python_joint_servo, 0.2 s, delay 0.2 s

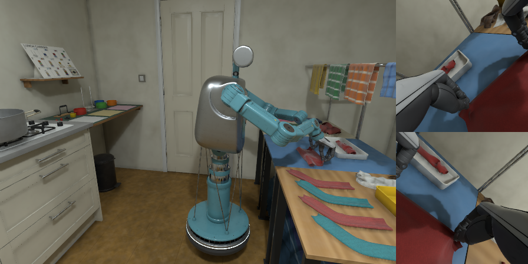R joints 64 21 -68 82 25 -73 62, 606 -99 820, 0 0 -100, 100 -5 0, 0, tips 14 39 126, 20 51 126, 5 49 126. L joints 62 19 -66 82 23 -74 60, 604 92 819, 0 0 -100, -100 -4 0, 0, tips 12 -40 125, 19 -47 124, 4 -49 125. Torso joints 279. Base. Camera 102 -1347 1322, -18 94 -29, 98 18 0
right.servo_j([1.109, 0.361, -1.192, 1.433, 0.430, -1.271, 1.080])
right.gripper.move(0.000)
right.move_thumb(0.014, 0.039, 0.126)
right.move_index(0.020, 0.051, 0.126)
right.move_middle(0.005, 0.049, 0.126)
left.servo_j([1.082, 0.334, -1.151, 1.426, 0.405, -1.287, 1.041])
left.gripper.move(0.000)
left.move_thumb(0.012, -0.040, 0.125)
left.move_index(0.019, -0.047, 0.124)
left.move_middle(0.004, -0.049, 0.125)
torso.move(0.279)
base.move(0.000, 0.000, 0.000)

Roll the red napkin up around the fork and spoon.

right.servo_j([1.086, 0.360, -1.198, 1.423, 0.408, -1.249, 1.089])
right.gripper.move(0.001)
right.move_thumb(0.017, 0.063, 0.116)
right.move_index(0.020, 0.037, 0.120)
right.move_middle(0.005, 0.040, 0.121)
left.servo_j([1.058, 0.332, -1.158, 1.413, 0.383, -1.261, 1.049])
left.move_thumb(0.017, -0.061, 0.117)
left.move_index(0.019, -0.036, 0.120)
left.move_middle(0.005, -0.044, 0.122)
